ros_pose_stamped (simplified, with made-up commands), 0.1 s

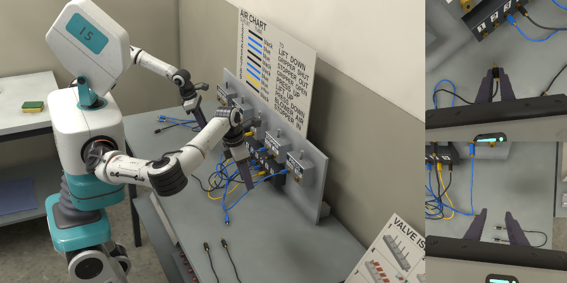R 480 -349 1080, 28 -4 -96, -14 -99 0, 45. L 564 213 953, 34 -20 -92, -51 -86 0, 14. Base. Camera -124 -1472 2010, 34 78 -52, 92 -39 1
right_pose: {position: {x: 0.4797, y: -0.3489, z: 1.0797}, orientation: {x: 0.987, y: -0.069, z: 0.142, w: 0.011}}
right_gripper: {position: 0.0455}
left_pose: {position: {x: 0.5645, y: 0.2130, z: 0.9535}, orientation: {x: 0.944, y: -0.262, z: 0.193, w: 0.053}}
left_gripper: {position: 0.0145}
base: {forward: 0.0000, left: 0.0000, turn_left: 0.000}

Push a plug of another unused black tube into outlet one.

right_pose: {position: {x: 0.4797, y: -0.3494, z: 1.0790}, orientation: {x: 0.987, y: -0.069, z: 0.142, w: 0.010}}
left_pose: {position: {x: 0.5795, y: 0.1845, z: 0.9495}, orientation: {x: 0.973, y: -0.119, z: 0.198, w: 0.024}}
left_gripper: {position: 0.0005}
base: {forward: -0.0001, left: 0.0000, turn_left: 0.000}
